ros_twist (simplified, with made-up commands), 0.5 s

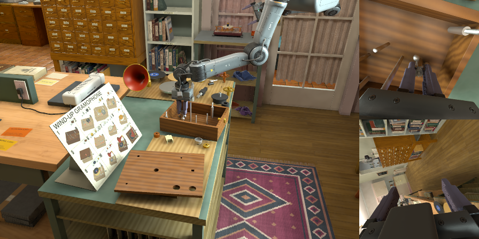R 505 -258 391, 88 -2 -47, -47 -7 -88, 94. L 306 595 71, -1 0 -100, 91 42 -1, 20. Base. Camera -640 1614 798, 60 -63 -49, -73 -69 -1

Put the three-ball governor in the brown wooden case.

right_twist: {linear: {x: 0.000, y: 0.000, z: 0.000}, angular: {x: 0.00, y: 0.00, z: 0.00}}
right_gripper: {position: 0.094}
left_twist: {linear: {x: 0.000, y: 0.000, z: 0.000}, angular: {x: 0.01, y: 0.00, z: 0.00}}
left_gripper: {position: 0.033}
cmd_vel: {linear: {x: 0.000, y: 0.000}, angular: {z: 0.000}}
